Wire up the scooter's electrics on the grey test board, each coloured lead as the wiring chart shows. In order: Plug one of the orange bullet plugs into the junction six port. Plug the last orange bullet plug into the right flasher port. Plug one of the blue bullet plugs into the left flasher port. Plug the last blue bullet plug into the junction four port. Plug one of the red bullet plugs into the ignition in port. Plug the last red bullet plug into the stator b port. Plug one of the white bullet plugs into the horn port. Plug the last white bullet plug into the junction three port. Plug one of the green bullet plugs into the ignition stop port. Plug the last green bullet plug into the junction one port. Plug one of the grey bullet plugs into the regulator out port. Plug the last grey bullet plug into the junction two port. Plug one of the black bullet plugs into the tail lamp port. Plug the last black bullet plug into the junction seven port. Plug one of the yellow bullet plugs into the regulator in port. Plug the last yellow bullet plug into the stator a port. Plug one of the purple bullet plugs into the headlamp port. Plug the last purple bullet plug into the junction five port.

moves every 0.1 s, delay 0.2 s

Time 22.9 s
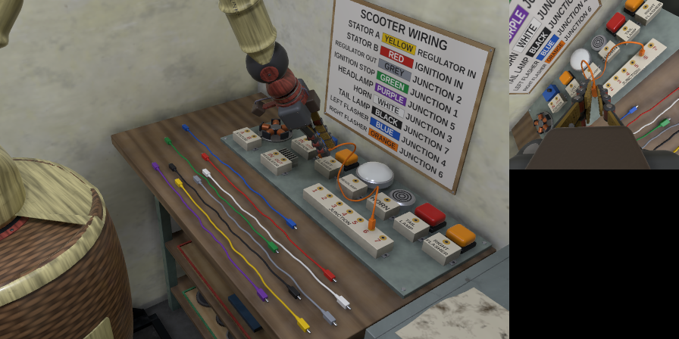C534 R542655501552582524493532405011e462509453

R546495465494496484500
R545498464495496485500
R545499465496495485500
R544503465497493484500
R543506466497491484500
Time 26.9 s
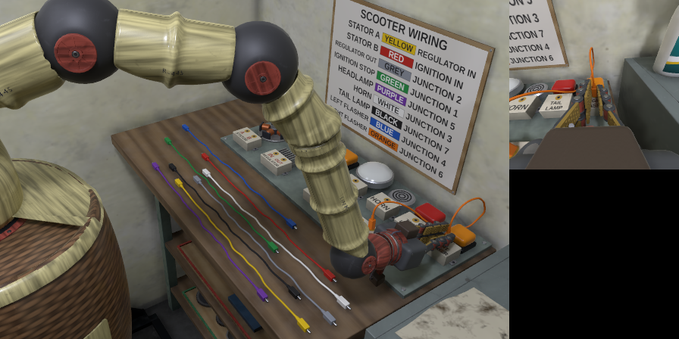C534 R598683460580530553554503416010e499569418

hold
hold
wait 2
R498498499
R498501499500500499510
hold
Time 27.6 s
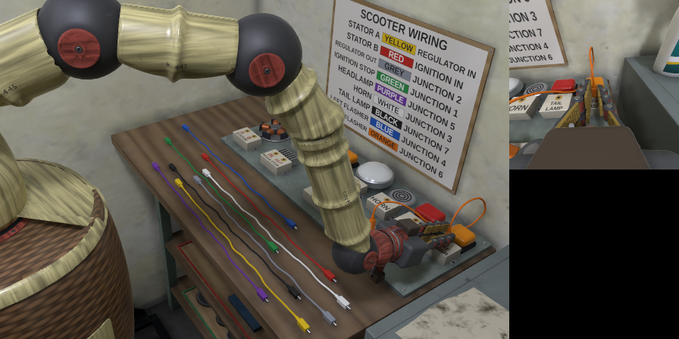C534 R598683461579532552554503416010e498566418

hold
R498501500
hold
R498500501
R497498500499500501500
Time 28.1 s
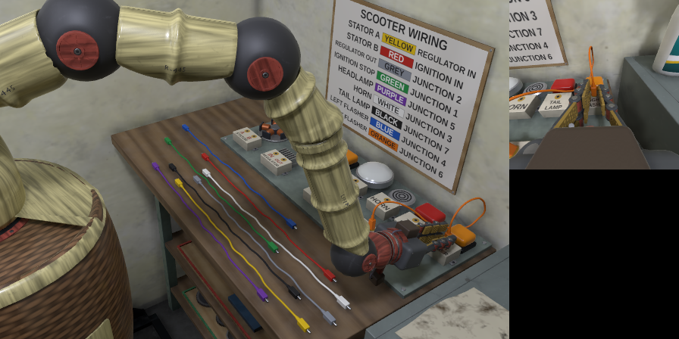C534 R598684460580531552554503416020e498567418

R488488496499500503500
R478476492497499505500
R477467492492496506500
R481467496486493506500
R482470500483491507500
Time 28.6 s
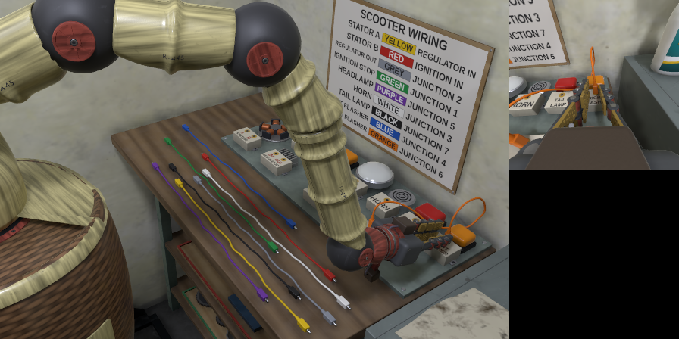C534 R592678458577537551554503416021e496554417

R481471503483490507500
R480470505482490506500
R478470506482490505500
R475471508482490505500
R473475510482491505500
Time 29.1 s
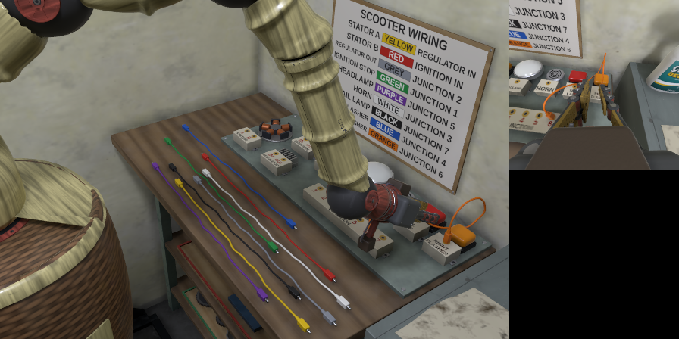C534 R582664459564559548567486427021e487528418

R472478513481491503500
R471481515481491503500
R470485516481490502500
R470488517482490502500
R469493518482490502500
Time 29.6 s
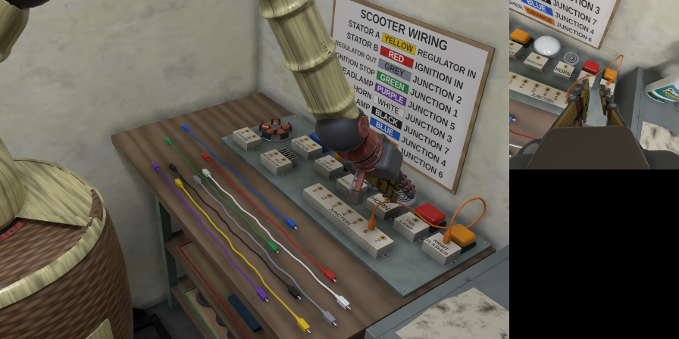C534 R569654464553577535579470446021e475511426

R470495519482490501500
R469499519482489501500
R468501519483488501500
R468504518483488502500
R470507518484488502500
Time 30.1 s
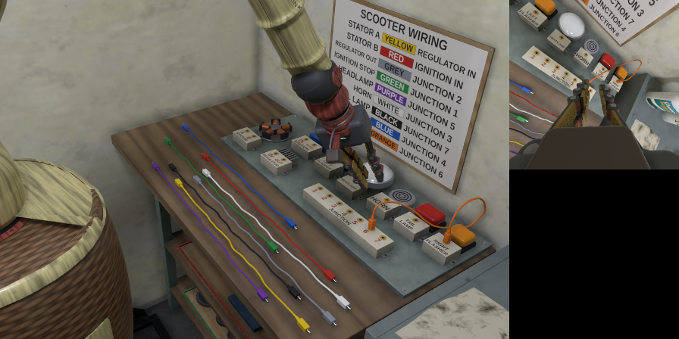C534 R554652473546587518587459474021e463508436

R472509519484488503500
R472511519484487503500
R472512519485487504500
R472514518485487504500
R472515517485488505500
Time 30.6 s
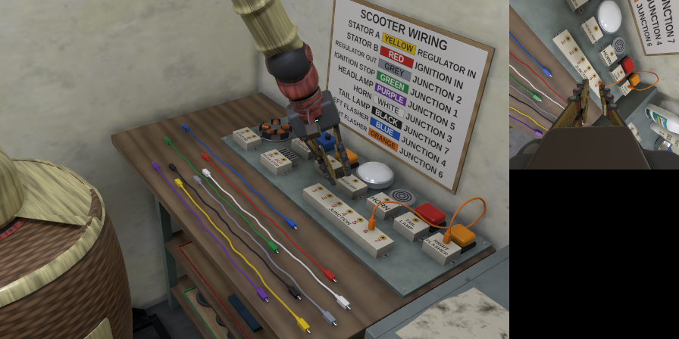C534 R539657483540592502591460506021e459510449

R472517517485487506500
R474519517486488507500
R475521517487488508500
R475522517487488510500
R475524516488489511500
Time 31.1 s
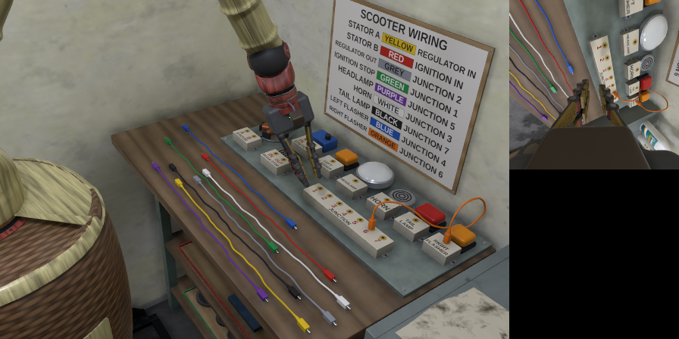C534 R525667492531594485590475535021e458518463

R476527515489490513500
R478527513490492514500
R483524510493494512500
R488518506496496508500
R494509501
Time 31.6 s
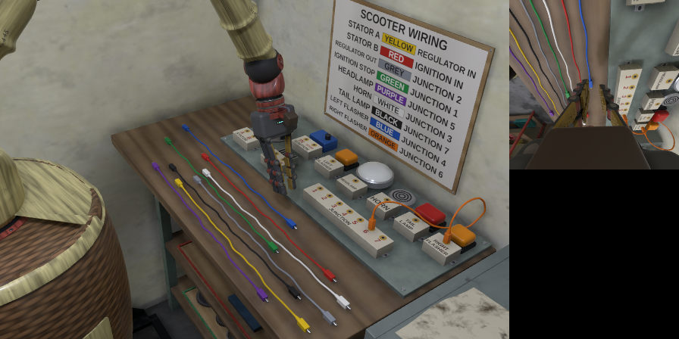C534 R513680501515594470584504554021e460533476

R497502499
hold
hold
hold
hold
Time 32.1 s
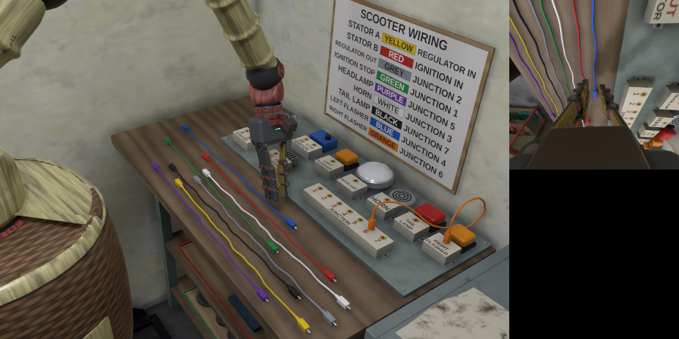C534 R511684502511594468583509556021e460535477

R501499498
hold
hold
hold
R509507484
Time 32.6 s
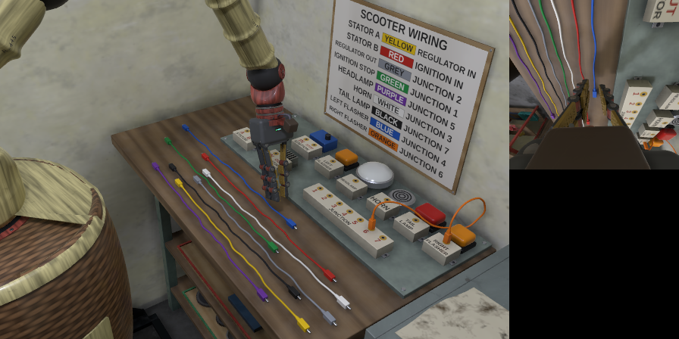C534 R511685502511594468583509556021e460536477

R518516470501501500500
R517520470
R511515482
R503511493
R499508497
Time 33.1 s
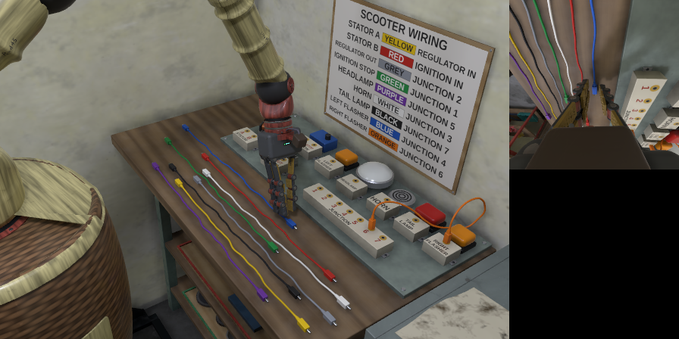C534 R517691493510594469583509555021e466540473

R498504499
R498500499
Re497508500
R499499499500500500479
hold
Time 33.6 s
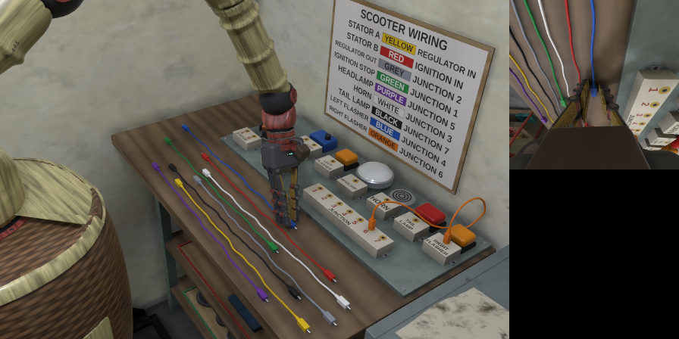C534 R517694491511594469583509555021e467542473

hold
hold
hold
hold
hold
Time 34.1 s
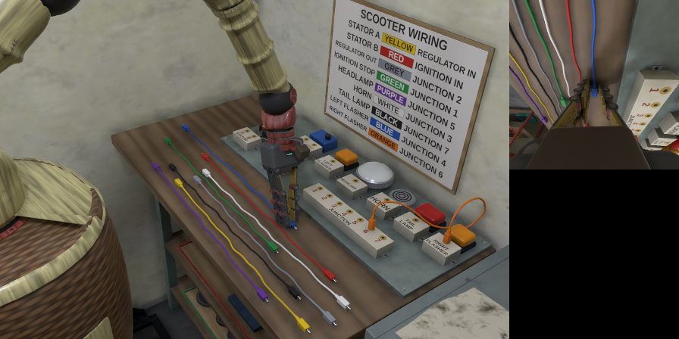C534 R517694491510594469583509555012e467542473

hold
hold
hold
hold
hold
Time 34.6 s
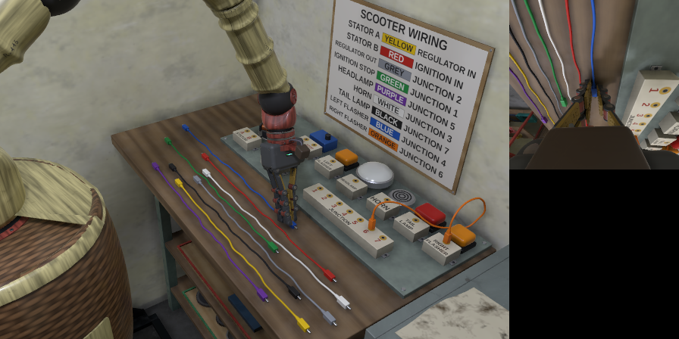C534 R518694491511594469583509555010e467542473

hold
hold
hold
R498498499
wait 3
R501487501501501497500
R502476502504503495500
R503469505508506492500
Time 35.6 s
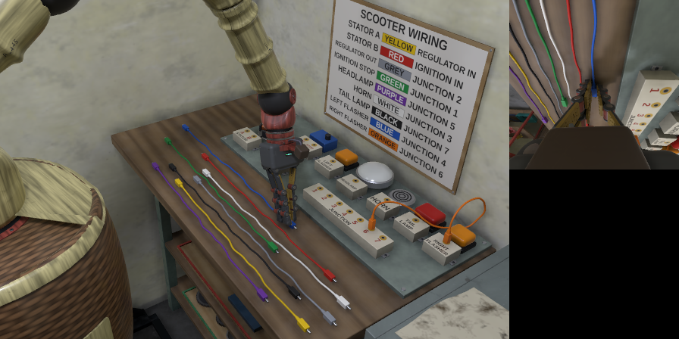C534 R517693491512594469583508554010e466541473

R502470504510509491500
R503472506512511490500
R505473508513511491500
R506476509514511492500
R506477509514512494500
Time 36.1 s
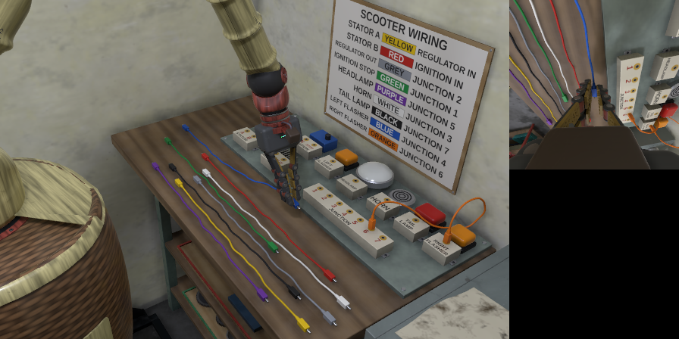C534 R519679495523596484590485540010e460525466

R506478509515512495500
R506478511515512495500
R507479511516511496500
R507480512516511497500
R508481512516511498500
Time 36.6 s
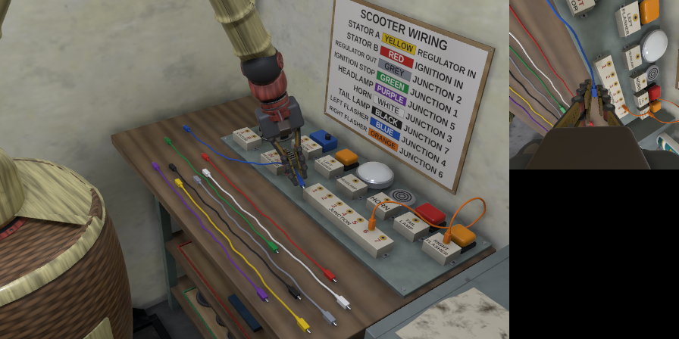C534 R523668500532595503594468514010e456516459

R508482514516511498500
R508483514517511498500
R508484515517511498500
R509485516517510499500
R509486517517510499500
